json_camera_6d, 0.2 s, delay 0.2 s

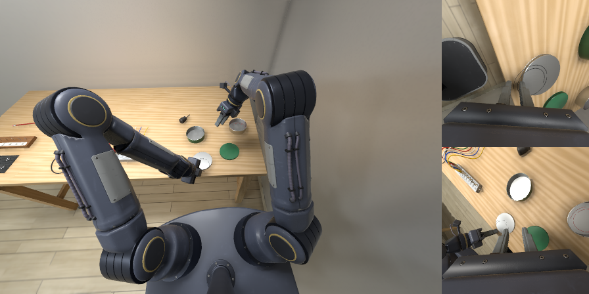R -4 -116 716, -45 58 67, 61 -35 71, 28. L -114 129 758, 19 26 95, 27 -94 20, 17. Camera 717, 0 -57 -82
{"right": {"position": [-0.004, -0.116, 0.716], "rotation": [-0.648, -0.736, 0.198, 0.611, -0.347, 0.711], "gripper": 0.028}, "left": {"position": [-0.114, 0.129, 0.758], "rotation": [-0.944, -0.212, 0.251, 0.266, -0.943, 0.202], "gripper": 0.017}}

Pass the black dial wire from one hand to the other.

{"right": {"position": [-0.004, -0.117, 0.717], "rotation": [-0.648, -0.736, 0.198, 0.611, -0.347, 0.711], "gripper": 0.028}, "left": {"position": [-0.113, 0.130, 0.762], "rotation": [-0.944, -0.212, 0.252, 0.265, -0.943, 0.201], "gripper": 0.000}}
